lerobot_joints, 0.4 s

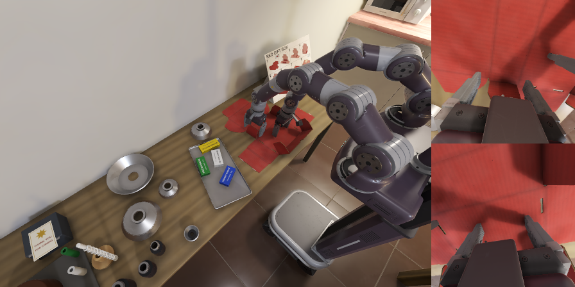R joints -23 55 25 80 0 19 23, 444 -28 15, 0 0 -100, 0 -100 0, 92. L joints -11 63 18 63 0 36 -76, 538 97 37, -1 0 -100, -100 -5 1, 94. Torso joints 776. Base. Camera 128 723 844, 46 -40 -79, -66 -75 -1
{"right_j1.pos": -22.7, "right_j2.pos": 55.4, "right_j3.pos": 25.1, "right_j4.pos": 80.2, "right_j5.pos": -0.1, "right_j6.pos": 19.2, "right_j7.pos": 23.0, "right_grip.pos": 98, "left_j1.pos": -11.0, "left_j2.pos": 63.3, "left_j3.pos": 18.2, "left_j4.pos": 63.0, "left_j5.pos": -0.3, "left_j6.pos": 36.1, "left_j7.pos": -75.7, "left_grip.pos": 100, "t1.pos": 775.8, "forward.pos": 0.0, "left.pos": 0.0, "turn_left.pos": 0.0}

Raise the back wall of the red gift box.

{"right_j1.pos": -22.5, "right_j2.pos": 56.9, "right_j3.pos": 25.3, "right_j4.pos": 79.2, "right_j5.pos": 0.7, "right_j6.pos": 18.1, "right_j7.pos": 22.0, "right_grip.pos": 98, "left_j1.pos": -9.8, "left_j2.pos": 58.8, "left_j3.pos": 21.4, "left_j4.pos": 68.6, "left_j5.pos": -0.5, "left_j6.pos": 32.2, "left_j7.pos": -76.0, "left_grip.pos": 100, "t1.pos": 774.6, "forward.pos": 0.0, "left.pos": -0.1, "turn_left.pos": 0.0}
